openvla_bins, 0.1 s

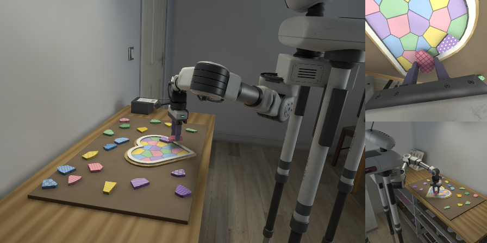R -30 60 1146, -8 94 34, -35 -34 87, 39. Base. Camera 1332, 7 -94 -33

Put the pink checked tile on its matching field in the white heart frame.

129 133 122 130 104 120 78 128 128 128
